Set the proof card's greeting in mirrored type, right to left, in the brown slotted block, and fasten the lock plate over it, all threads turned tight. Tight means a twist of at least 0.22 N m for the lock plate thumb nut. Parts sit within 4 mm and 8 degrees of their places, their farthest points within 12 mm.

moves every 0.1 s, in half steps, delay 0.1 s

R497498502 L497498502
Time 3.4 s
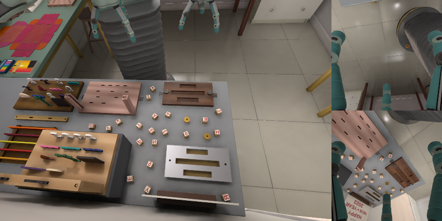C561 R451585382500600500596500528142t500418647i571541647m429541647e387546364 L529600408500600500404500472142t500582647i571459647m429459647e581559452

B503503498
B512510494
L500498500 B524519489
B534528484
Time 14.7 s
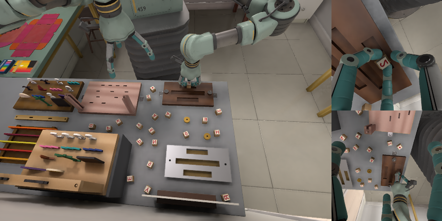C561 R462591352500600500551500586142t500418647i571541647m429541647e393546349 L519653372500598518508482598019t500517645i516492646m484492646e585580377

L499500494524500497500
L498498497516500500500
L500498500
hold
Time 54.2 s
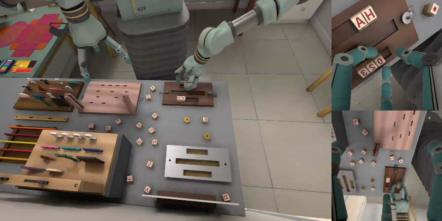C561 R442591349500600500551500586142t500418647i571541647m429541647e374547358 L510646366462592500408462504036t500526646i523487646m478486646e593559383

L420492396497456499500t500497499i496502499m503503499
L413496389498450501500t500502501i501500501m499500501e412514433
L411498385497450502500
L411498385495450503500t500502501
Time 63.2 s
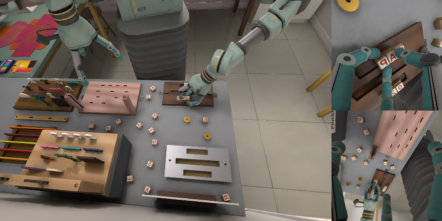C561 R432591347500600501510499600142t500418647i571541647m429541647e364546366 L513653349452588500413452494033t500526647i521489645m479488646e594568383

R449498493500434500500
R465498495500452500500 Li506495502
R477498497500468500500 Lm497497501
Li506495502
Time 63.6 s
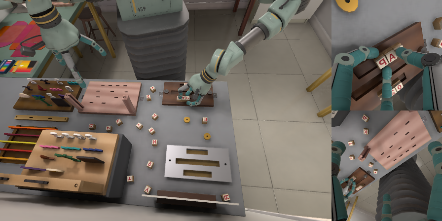C561 R423591346500600500471500596142t500418647i571541647m429541647e359546372 L513652349452588500413452494036t500527647i522488646m477487646e594567383

Li506495502
Li506494502
Li506494503
Lm498497502
hold
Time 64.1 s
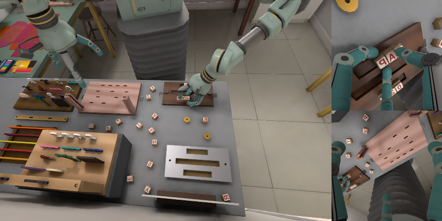C561 R422591346500600500467500594142t500418647i571541647m429541647e359546372 L513652349452588500413452494038t500527647i523487646m476486647e594567383

Li506494503
Li506493502
hold
hold
Li507493503m498497501
hold
hold
Lm499498500
hold
L502504503502500499500
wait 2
Li507492502
hold
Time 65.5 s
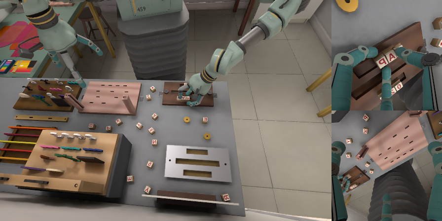C561 R422591345500600500467500594142t500418647i571541647m429541647e359546372 L513652349452588500412452494039t500527647i524487646m476485647e594567383

Lm500499500
hold
L503504501
Lm500500501
hold
hold
Li506492503m501500500
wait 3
Li506491503m500500499
hold
Li507491503
L502504503
hold
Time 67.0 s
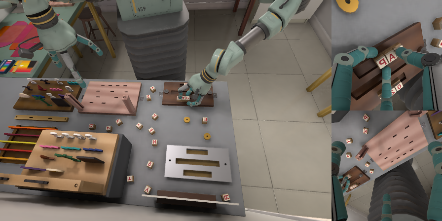C561 R422591345500600500467500594142t500418647i571541647m429541647e359546372 L513652349452588500412452494038t500527647i523487647m476486646e594567383

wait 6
Li507491503
hold
hold
hold
hold
L499504503
hold
L498500504
L498500504e494494494
Le494496494
Li507493502
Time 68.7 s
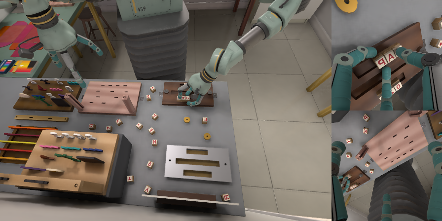C561 R422591345500600500467500594142t500418647i571541647m429541647e359545372 L513652349452588500412452494039t500527647i524485647m476486646e593566383

R499498503
L501502502
Li506495502
L500500500
L501492502i506496502
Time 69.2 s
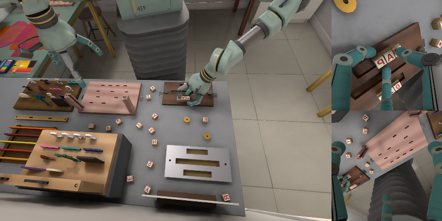C561 R422591346500600500467500594142t500418647i571541647m429541647e358545372 L513651349452588501412452494039t500527647i524484647m476486646e593566383

L501480502
L501466502i505497501
L498450501i498503499
L494420501i495505498
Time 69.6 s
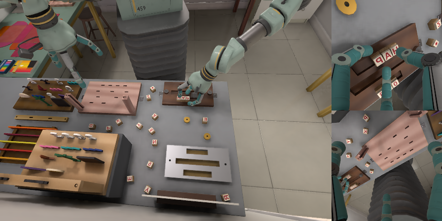C561 R422591345500600500467500594142t500418647i571541647m429541647e358545372 L513646349452588501412452494043t500527647i529481649m476486646e594563383

L485392497i494505498
L461380486
L433390477500502500500
L405418465496508500500
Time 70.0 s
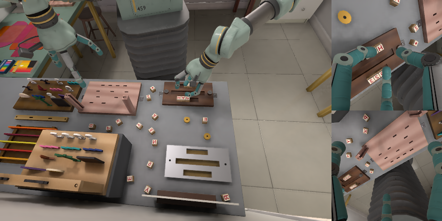C561 R422591346500600500467500594142t500418647i571541647m429541647e358545372 L506626347452588501412452494039t500527647i524486647m476486646e590552382

L393450461487518501500e414474441
L396476461472540503500e419492446
L405490465456562505500e428510452
L414496469447574505500e439518459
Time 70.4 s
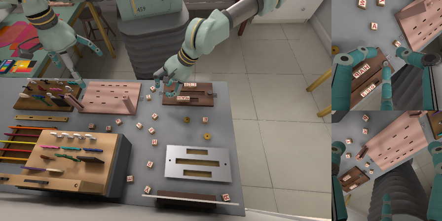C561 R422592345500600501467500594142t500418647i571541647m429541647e358546372 L487620339451587498415452521038t500527647i524486647m476486646e575548373

L418498472445578505500
L418498472444576503500
L418498472443576501500
L417498470442576500500
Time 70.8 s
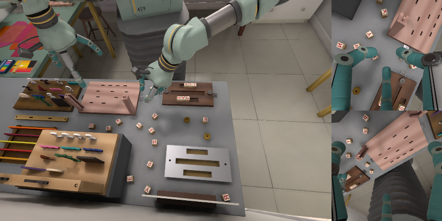C561 R422591345500600500467500594142t500418647i571541647m429541647e358546372 L471620334447584493440468574038t500527647i524486647m476486646e564551366

L417498470441574498500
L417498470441574498500
L418498472440574496500
L418498472439572494500
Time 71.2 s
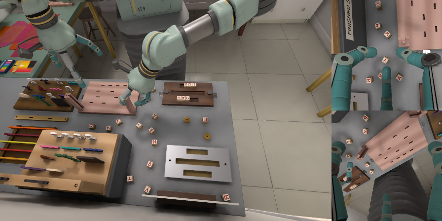C561 R422591345500600500467500594142t500418647i571541647m429541647e358546372 L455620327443582488484503599038t500527647i524486647m476486646e551555362

L416500471441568495500
L401514466459546497500
L391532460478522499500
L397564463
